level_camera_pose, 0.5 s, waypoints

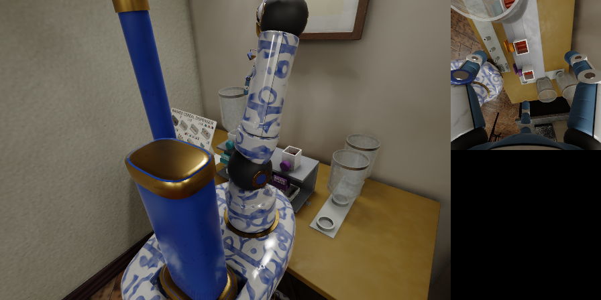R 135 263 860, -1 100 1, 100 1 8, 136, tips 0 -76 147, 66 38 147, -66 38 147. Base. Camera 716, -4 52 85, 100 8 0
R534566465499600501600501508136t500500500i500500500m500500500 B500500500

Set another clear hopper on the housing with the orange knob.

R570589444500600500590500543136t500501500i499499500
